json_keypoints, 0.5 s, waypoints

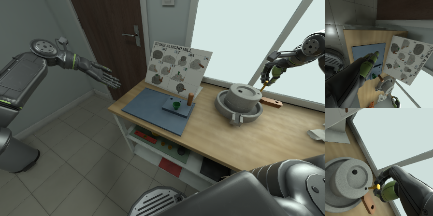R 336 -652 202, -10 -22 -97, 90 -44 1, 9, tips 15 34 124, 24 59 125, 6 58 126, -10 42 56, -22 41 51. L 621 -9 262, -9 -100 4, -26 6 96, 30, tips 56 -104 75, 27 -144 97, 4 -154 102, -18 -145 97, -40 -124 85. Base. Camera 97 -32 478, 66 -25 -71, -36 -93 0
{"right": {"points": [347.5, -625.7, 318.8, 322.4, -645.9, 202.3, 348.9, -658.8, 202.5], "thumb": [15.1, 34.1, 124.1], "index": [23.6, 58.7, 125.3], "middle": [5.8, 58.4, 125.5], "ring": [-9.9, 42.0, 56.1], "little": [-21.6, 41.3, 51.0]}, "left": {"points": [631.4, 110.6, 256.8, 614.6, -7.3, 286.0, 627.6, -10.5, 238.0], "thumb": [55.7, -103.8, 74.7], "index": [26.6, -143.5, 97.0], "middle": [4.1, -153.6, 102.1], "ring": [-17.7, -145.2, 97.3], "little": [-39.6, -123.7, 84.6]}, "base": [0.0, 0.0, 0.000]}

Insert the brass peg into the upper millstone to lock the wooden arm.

{"right": {"points": [345.1, -631.8, 307.0, 326.3, -648.7, 189.3, 344.3, -657.5, 189.3], "thumb": [15.5, 47.1, 120.1], "index": [22.9, 51.8, 123.1], "middle": [5.6, 51.4, 122.5], "ring": [-10.4, 41.5, 56.7], "little": [-20.9, 40.5, 51.5]}, "left": {"points": [631.1, 110.4, 257.1, 614.3, -7.4, 286.2, 627.3, -10.6, 238.3], "thumb": [55.8, -103.6, 74.3], "index": [26.5, -142.9, 97.1], "middle": [4.0, -153.7, 102.0], "ring": [-17.6, -145.2, 97.3], "little": [-39.8, -124.2, 84.2]}, "base": [-0.1, 0.0, 0.000]}
